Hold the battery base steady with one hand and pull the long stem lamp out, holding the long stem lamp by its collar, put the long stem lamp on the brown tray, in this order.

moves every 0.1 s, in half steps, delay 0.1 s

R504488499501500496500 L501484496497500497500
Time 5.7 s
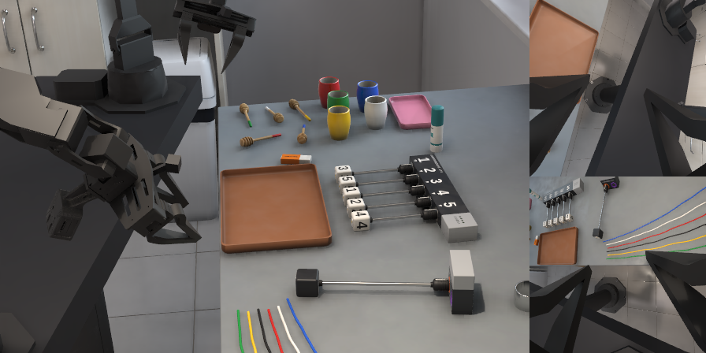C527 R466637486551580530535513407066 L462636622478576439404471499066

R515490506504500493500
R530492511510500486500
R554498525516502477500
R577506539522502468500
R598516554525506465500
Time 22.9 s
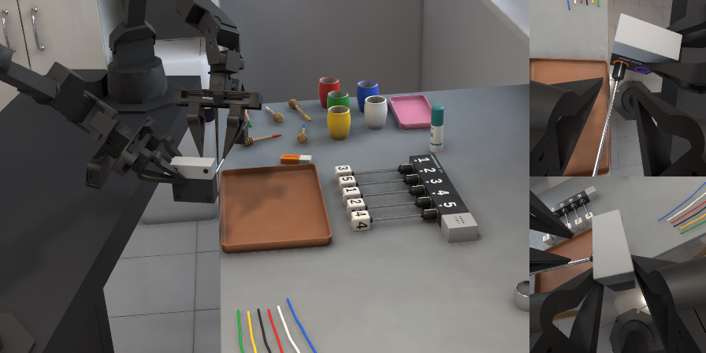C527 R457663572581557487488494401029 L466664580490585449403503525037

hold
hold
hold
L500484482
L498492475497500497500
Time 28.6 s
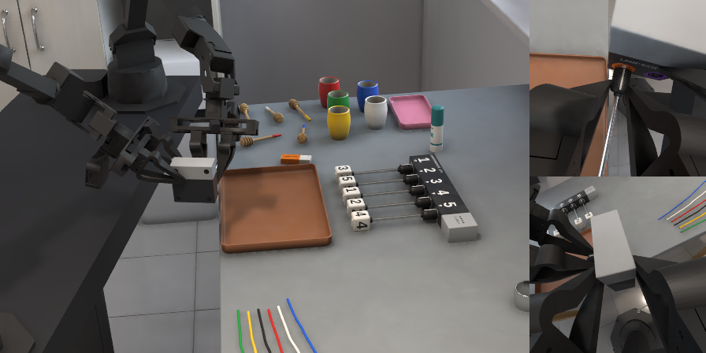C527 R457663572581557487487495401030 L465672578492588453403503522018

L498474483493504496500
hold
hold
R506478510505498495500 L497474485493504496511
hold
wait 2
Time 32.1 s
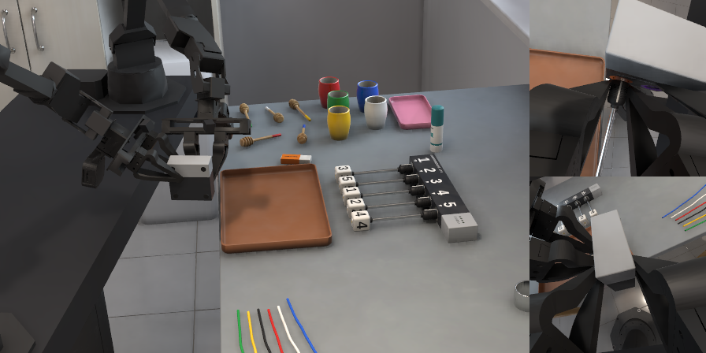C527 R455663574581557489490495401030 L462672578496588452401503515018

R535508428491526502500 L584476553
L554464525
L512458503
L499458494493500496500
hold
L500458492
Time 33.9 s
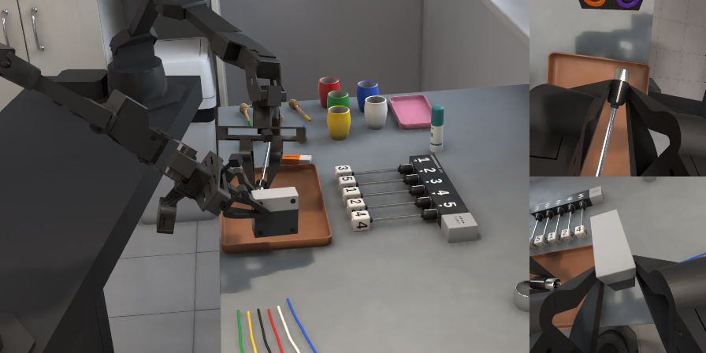C527 R494669547577563515526490404030 L486676574495591459401501514018

R600464468507468497500
R572472480505476495500
R546472494505486495500
hold
hold
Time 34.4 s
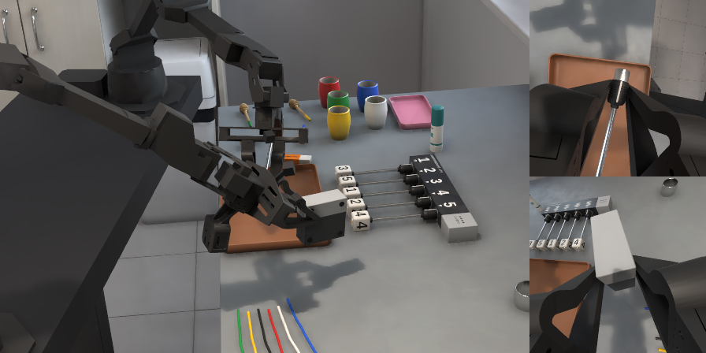C527 R508667540572563530544493410030 L487676574495591459401501514018

hold
hold
R535474492510498494500 L512488493491500496500
R556474480516494493500 L512502493489500495500
R582474466516486492500 L512518493489500495500
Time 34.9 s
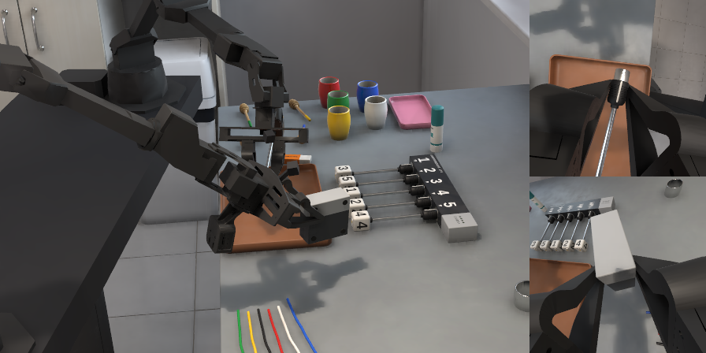C527 R510668541570563534547495412030 L487677574495590457401502515018

R599472455511480488500 L511524496489498495500
R612470450505470487500 L509530496489498495500
R621470450497460485500 L508536494488498497500
R626472443493454484500 L508540494488498497500
R629476434490452483500 L507542496
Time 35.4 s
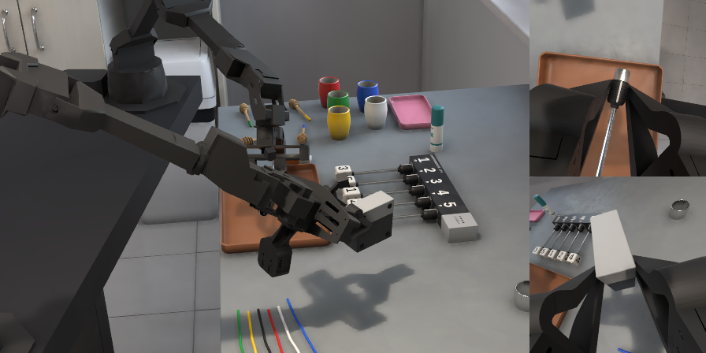C527 R529668532564558550564495423030 L487686573497588453401504515018

R623490432489452485500 L509540496
R614510436488454489500 L511534496
R592532448490456491500 L512524495
R568548465493460496500 L512516495
R544548479497472497500 L512504495
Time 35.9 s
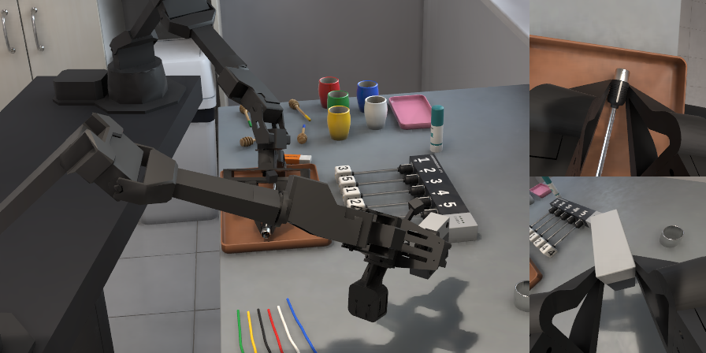C527 R549677520547561564585488448030 L487696573497588452401504514018

R529536492499484496500
R519518496
R519500498
R517490498
R517482498
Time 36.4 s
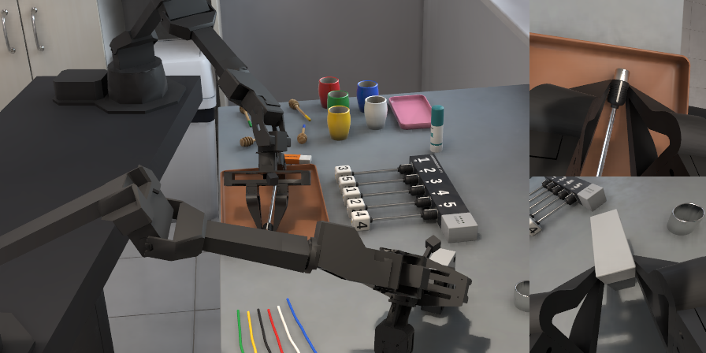C527 R551690519541563566589489455030 L487696572497587451401504514018

R515474497
hold
hold
hold
R511472496501500494527 L509484498499500498513
L507472497
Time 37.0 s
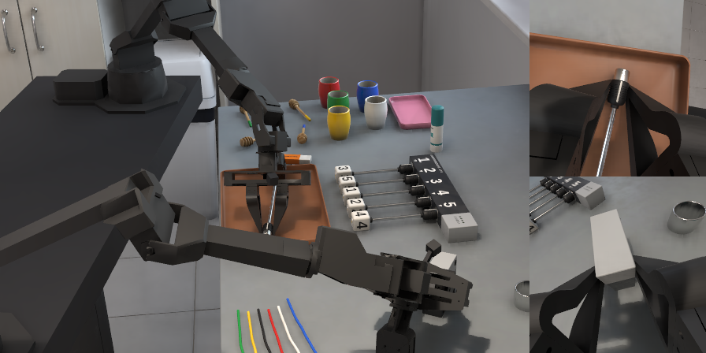C527 R551690520542562566589489455030 L487696572497587451401504514018

L506458499
R512468495 L506442501
R509460490 L508414502
R504446482 L509386504
R499424471 L513360507
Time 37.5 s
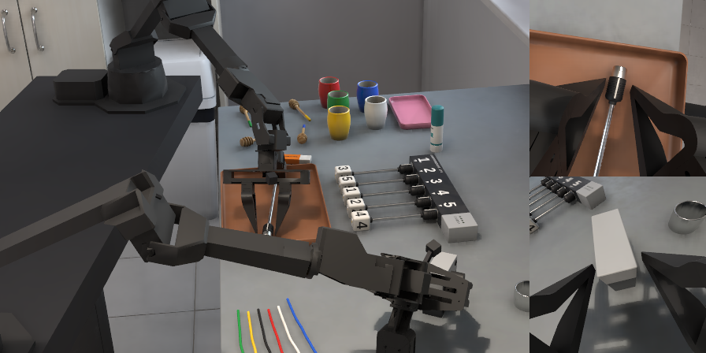C527 R550691520541562567589490456057 L486693574496589454401503515031

R495392462502502490500 L515352514
R496360456 L518356521
R496350458 L517366523
R495356468 L515382522
R495366476 L510400519
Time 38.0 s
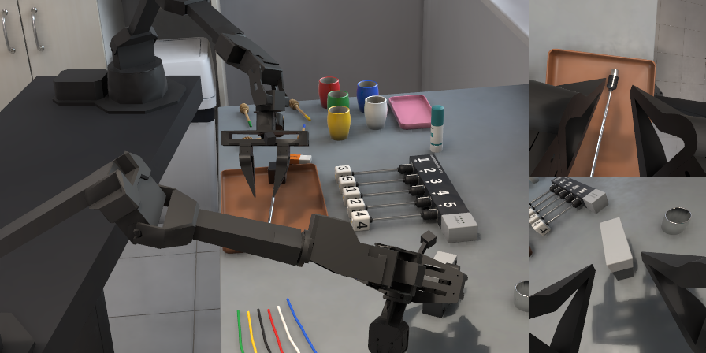C527 R547679514541562567589490455057 L488676578496588453401503515031

R496382483 L507422512
R499396487
R503414488
hold
R506436491 L509452498
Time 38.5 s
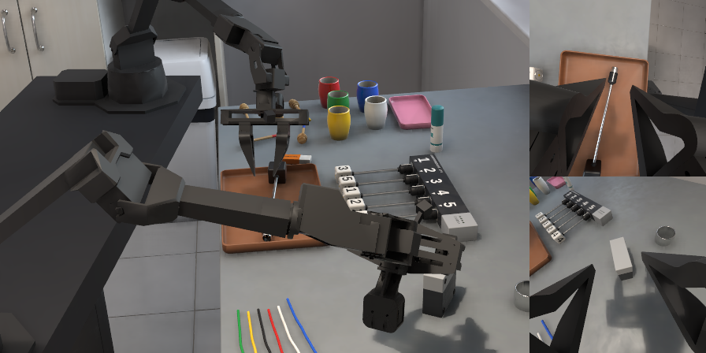C527 R545669512541562567589490455057 L488670580496588453401503515031

R508438492
hold
hold
hold
hold
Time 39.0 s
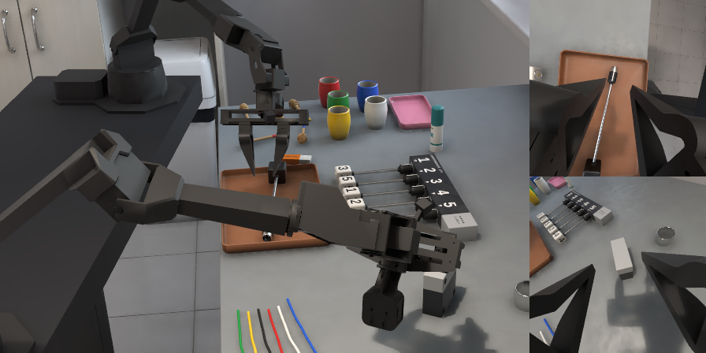C527 R545668512540562567589490456057 L488670580496588454401503515031

hold
hold
hold
hold
hold
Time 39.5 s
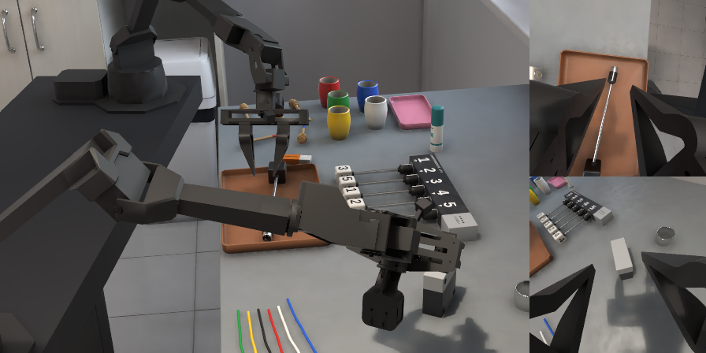C527 R545668512540562567589490456057 L488670580496588454401503515031

done
